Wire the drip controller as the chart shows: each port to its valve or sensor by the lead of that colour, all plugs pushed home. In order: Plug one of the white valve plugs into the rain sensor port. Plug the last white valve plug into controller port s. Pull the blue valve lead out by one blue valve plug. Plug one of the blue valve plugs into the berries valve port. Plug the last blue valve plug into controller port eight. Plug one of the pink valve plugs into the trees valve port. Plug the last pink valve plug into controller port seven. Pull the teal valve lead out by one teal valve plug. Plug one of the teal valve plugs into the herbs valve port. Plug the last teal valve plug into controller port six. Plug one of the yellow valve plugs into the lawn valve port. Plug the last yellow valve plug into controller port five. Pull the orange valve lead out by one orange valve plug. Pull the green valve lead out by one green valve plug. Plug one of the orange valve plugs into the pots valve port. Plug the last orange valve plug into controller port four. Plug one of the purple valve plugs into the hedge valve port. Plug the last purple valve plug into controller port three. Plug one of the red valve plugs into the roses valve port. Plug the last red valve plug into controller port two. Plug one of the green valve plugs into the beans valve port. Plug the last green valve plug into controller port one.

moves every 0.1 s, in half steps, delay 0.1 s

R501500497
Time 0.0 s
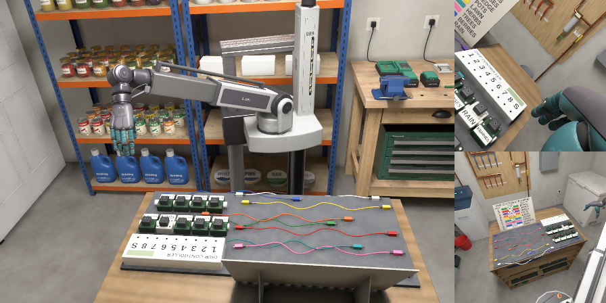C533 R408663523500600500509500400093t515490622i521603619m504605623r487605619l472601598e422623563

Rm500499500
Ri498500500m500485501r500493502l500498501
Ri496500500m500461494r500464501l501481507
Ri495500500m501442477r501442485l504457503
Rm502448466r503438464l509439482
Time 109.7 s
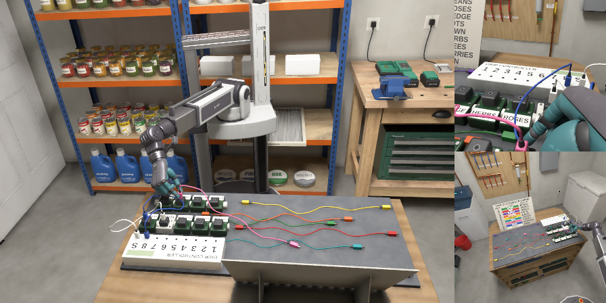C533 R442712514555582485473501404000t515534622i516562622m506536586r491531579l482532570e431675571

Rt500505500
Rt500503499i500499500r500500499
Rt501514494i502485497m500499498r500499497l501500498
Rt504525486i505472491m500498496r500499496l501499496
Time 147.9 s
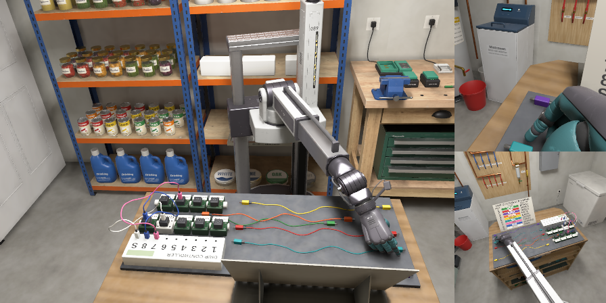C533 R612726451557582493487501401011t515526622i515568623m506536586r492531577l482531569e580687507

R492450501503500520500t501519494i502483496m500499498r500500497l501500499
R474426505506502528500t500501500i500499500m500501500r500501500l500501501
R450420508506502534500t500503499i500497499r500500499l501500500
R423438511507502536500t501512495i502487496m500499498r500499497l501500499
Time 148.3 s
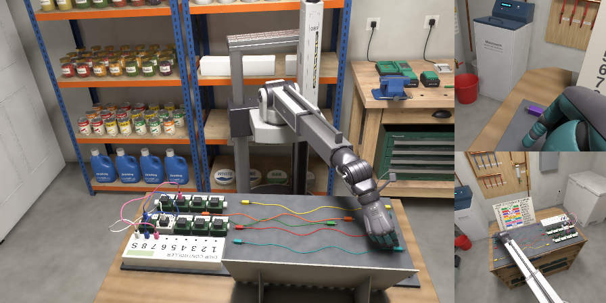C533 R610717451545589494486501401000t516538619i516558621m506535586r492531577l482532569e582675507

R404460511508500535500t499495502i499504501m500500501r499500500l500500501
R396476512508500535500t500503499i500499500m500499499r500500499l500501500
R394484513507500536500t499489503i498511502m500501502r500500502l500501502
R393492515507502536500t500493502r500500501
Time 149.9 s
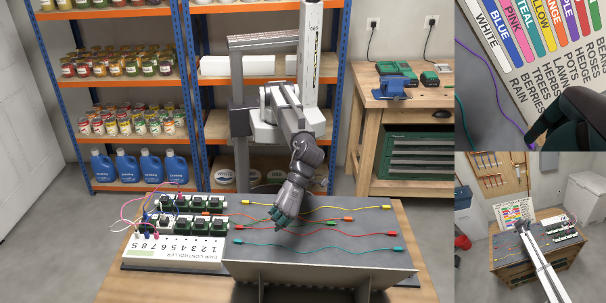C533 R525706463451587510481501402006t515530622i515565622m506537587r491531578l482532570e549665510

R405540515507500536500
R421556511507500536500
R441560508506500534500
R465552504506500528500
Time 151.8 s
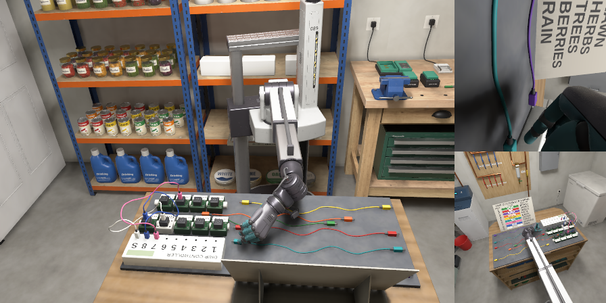C533 R496722467419557517479500402006t515530622i515565622m506537587r491531578l482532570e541690511

R494520500
R498512501
hold
hold
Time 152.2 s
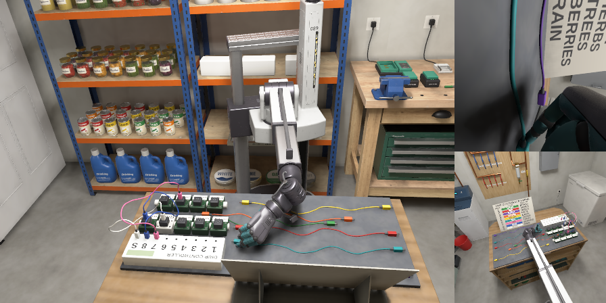C533 R495727467420557518478500403006t515530622i515565622m506537587r491531578l482532570e540693511

hold
Rt500504500i500502500
Rt500506500i500500501
hold
Rt500505500
Rt500504500i500497500
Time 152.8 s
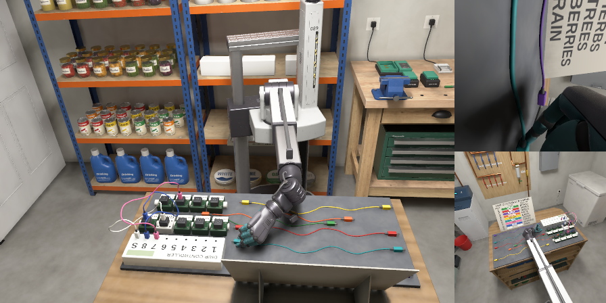C533 R495727467420558518478500403001t515535622i515566623m506537587r491531578l482532570e541693511

Ri501495499
Rt500504500
Rt500500499i499500500
Rt501513494i501488497m500499497r500499497l501500499
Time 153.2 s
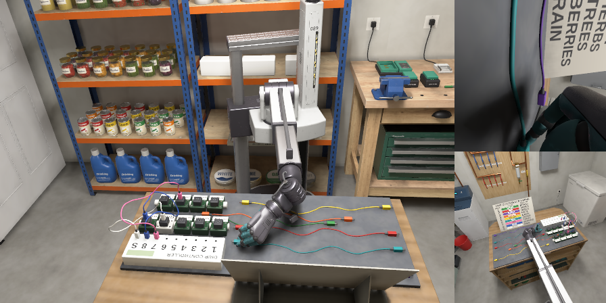C533 R495727467420558518478500403000t515537622i516563622m506537587r491531578l482532570e541693511

Rt503526486i504474491m500498496r500499496l501499496
Rt505533480i507464484m500498496r500499496l502499496
Rt505531482m500498496r500499496l502499496
Ri503464483m500498496r500499496l502500496
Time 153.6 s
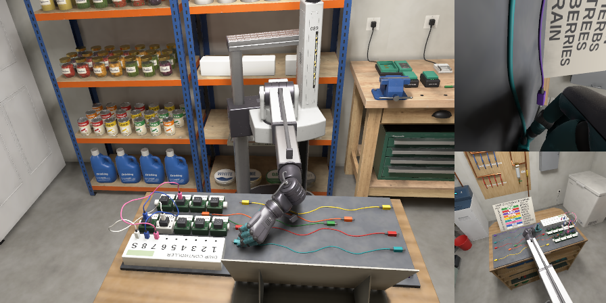C533 R495726467420557518478500403000t514541620i518562622m506536584r491530575l483531567e540693511

Ri505465484m501498496r500499496l501499496
Rm501498496r500499496l501499496
Rt507531482m501498496r500499496l501499496
hold
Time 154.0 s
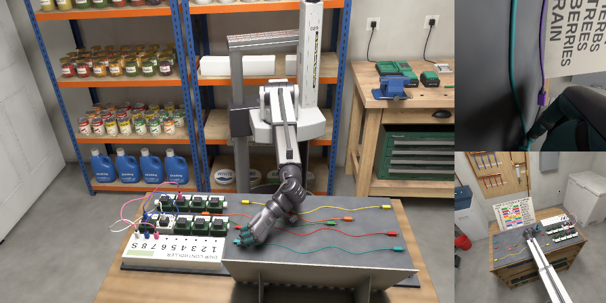C533 R495727467420558518478500403000t514540621i517561622m507535583r492529571l484530562e541693511

R499496498m500499496r500499496l500500498
R499486498
R498468501499500496500m500499496r500500496l500501498
R498450501497500486500m500499496r500500496
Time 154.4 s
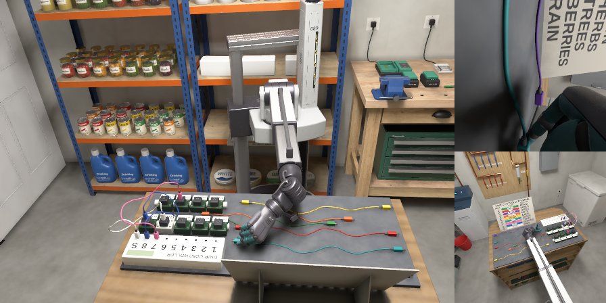C533 R495725467420558518478500403000t515540621i517561622m507534580r492528568l483530559e541692510

R496438501494502477500
R494436500491502469500m500499496r500500497
R492434501492500465500t507531481m500499496
R489434504491500463500
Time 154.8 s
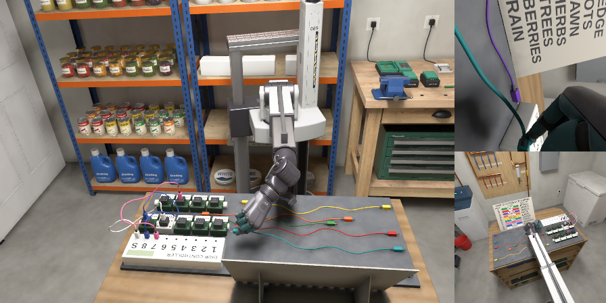C533 R495713467432572516477500403000t515540621i517561622m507533576r492528565l483531557e536678512

R483436506491502463500m500499496r500501498
R477440508491502463500
R470444511489500464500
R462448518489500464500
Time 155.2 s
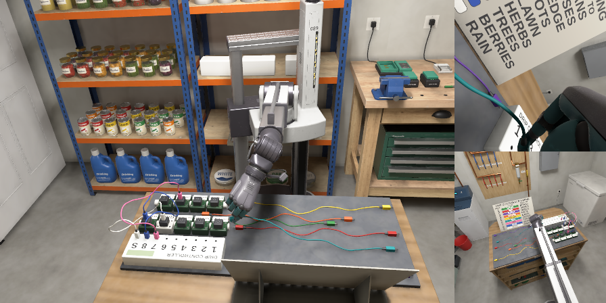C533 R492700468454588511476500403000t515540621i517562622m507532571r492529564l483531556e525660514

R454456521490502461500
R447468523490502461500t508530482m500500499
R442480527491500463500
R440488528491500463500
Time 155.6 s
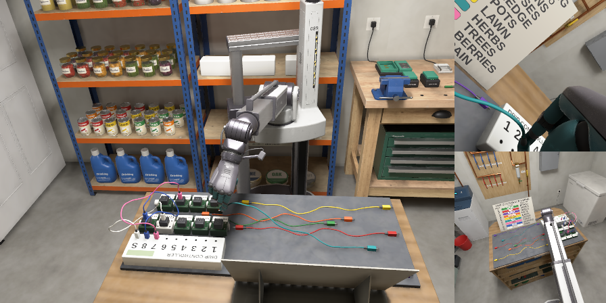C533 R483692473480598504475499403000t516540621i517562622m507532571r492529564l483531556e506649521

R440496528491502463500
R438504529491502463500
R440512528489502464500
R442518527489502464500
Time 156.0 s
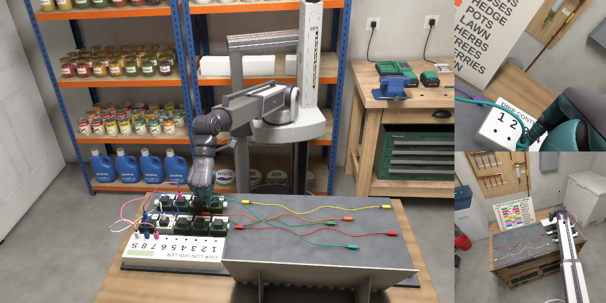C533 R471692479507600498474500403000t519540621i516561622m507532570r492529564l483531556e485648528

R447528523491502463500
R454540521491500463500t503530482
R469550513491500463500
R481554507491500463500
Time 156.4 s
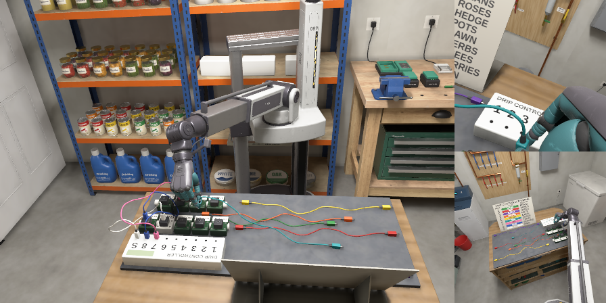C533 R462698483533594491474500404000t519540621i516561622m507532570r492529564l483531556e465655535

R490546502492502465500
R496534501492502471500
R500520500495500481500
R500508500497500492500
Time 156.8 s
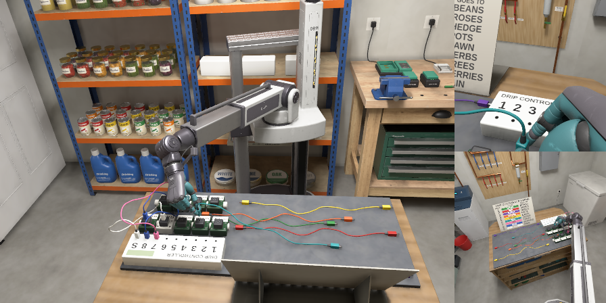C533 R461707484554583485473500404000t519540621i516561622m507532570r492529564l483531556e454669538

Rt502530482
hold
hold
hold
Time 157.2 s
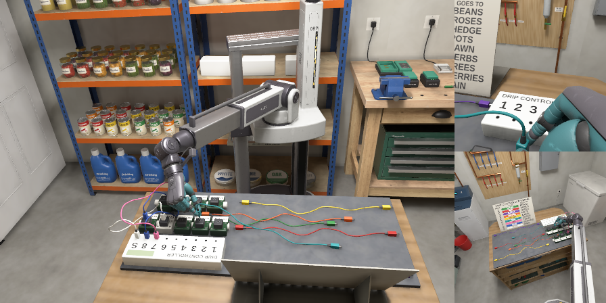C533 R461707484555582485473500404000t518540621i516561622m507532570r492529564l483531556e453670539

hold
R501500497
hold
hold
R502500499t502530483
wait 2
R500502500492500501500
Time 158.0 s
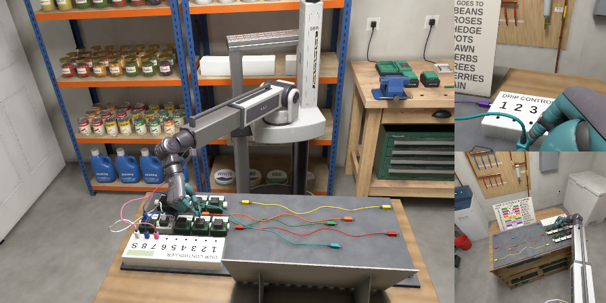C533 R461707484555582485473500404000t517540621i516561622m507532570r492529564l483531556e453670539

R501506502484500502500
R501510504484500504500
R503508503488500502500
R503508501
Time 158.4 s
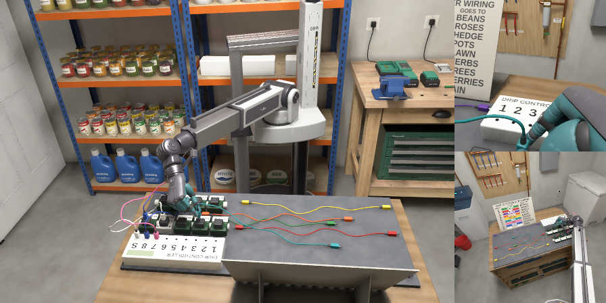C533 R461708484555581479473493404000t517540621i516561622m507532570r492529564l483531556e454674542

R502508499
R501508497
R501508497
R502508499
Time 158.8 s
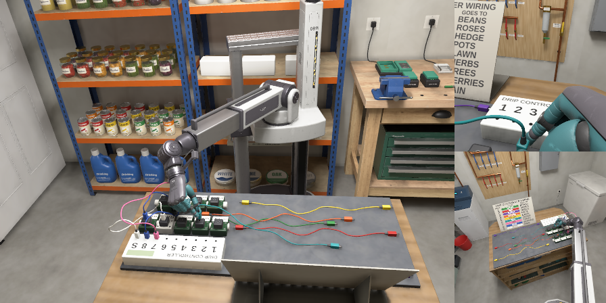C533 R461710484554581476473489404000t517540621i516561622m507532570r492529564l483531556e454676543

R502508499
R502508499
R502508499
R502508499
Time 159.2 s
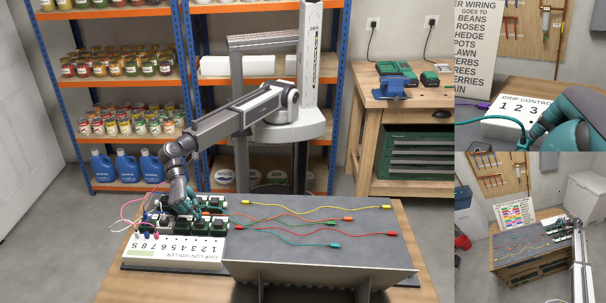C533 R461711484554580476473489404000t517540621i516561622m507532570r492529564l483531556e454677543

hold
hold
R501508497
R501510496
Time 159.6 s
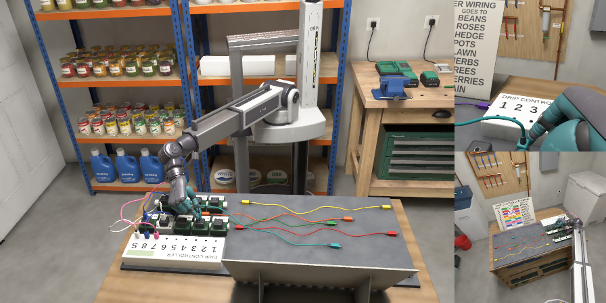C533 R461711485554580475473489404000t517540621i517561622m507532570r492529564l483531556e454677543

R502512495t502529483i506465483
R503512497
hold
R501512497
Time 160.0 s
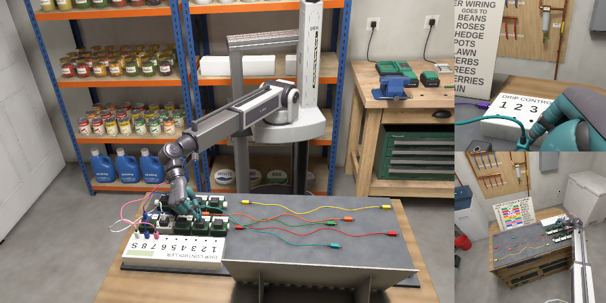C533 R461711484554580475473489404000t517540621i517561622m507532570r492529564l483531556e454678543

hold
hold
hold
hold
R502512495
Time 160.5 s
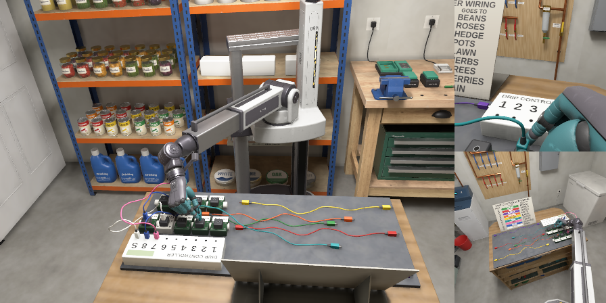C533 R461712484554580475473489404000t517540621i517561622m507532570r492529564l483531556e454678543

R502514495
R503516497
R503518497
R503520497
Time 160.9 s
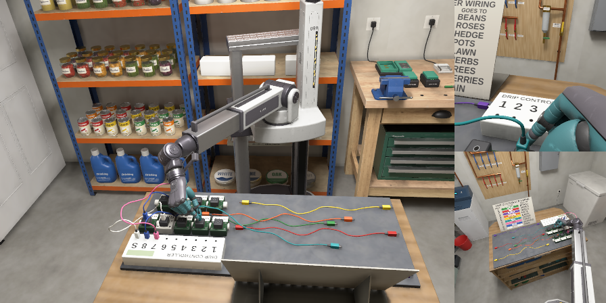C533 R461712484554580475473489404000t517540621i517561622m507532570r492529564l483531556e454678543

R503522497
R504516499
R504516499
Rt501528485i506464483
R503512497
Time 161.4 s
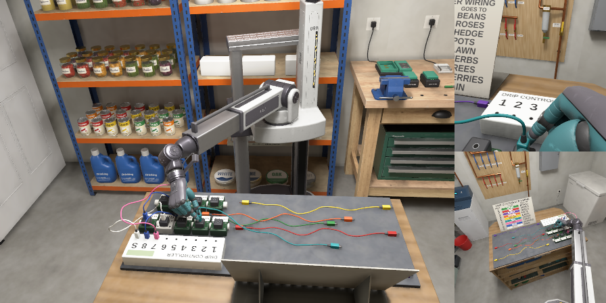C533 R461713484554580475473489404000t517540620i517561622m507532570r492529564l483531556e454679543

R503508497
hold
hold
R504504499t501522489i505472489
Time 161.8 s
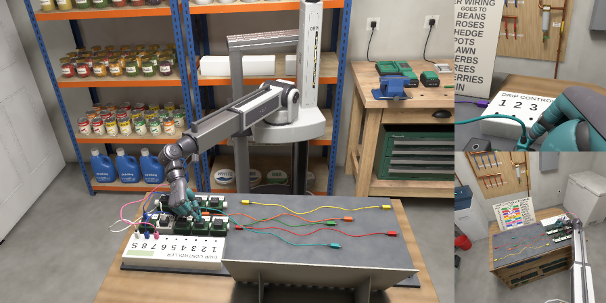C533 R461713484554580475473489404000t517540621i517561622m507532570r492529564l483531556e454679543

R504502499t500508497i501490497r500500499
R501502497t501500500i501500500r500500501l501500500
Rt501499500i501500500r499500500l499500500
Ri501500500r500500499l499500500
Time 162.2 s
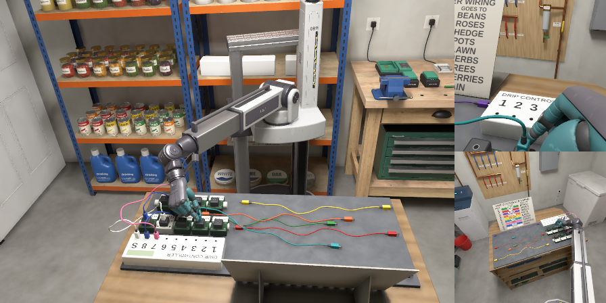C533 R461713484554580476473489404000t517538621i516563622m507532570r492529565l483531556e454679543

R503502497t500499499i500501500r500500499l500500501
Rt500498499i500502500l501500500
R501500496t499492500i499505500m500500504r500500503l501500504
Rt499490501m500501507l500500504
Rt499493501m500500509r499501509l500500509
